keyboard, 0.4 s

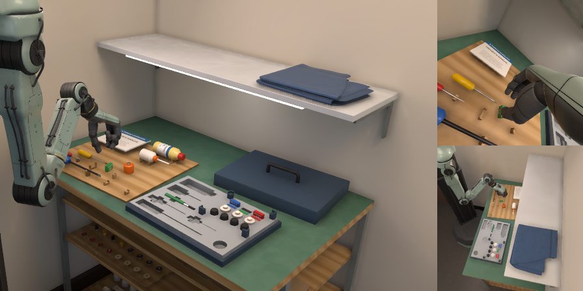R -369 727 1599, 4 100 -3, 61 0 80, 32, tips 19 30 148, 31 82 150, 9 82 150, -14 48 79. Base. Camera 1625, 3 40 92, 100 -6 0

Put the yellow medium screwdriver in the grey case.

> a64 f12 w55 i1 q1 j2 x1
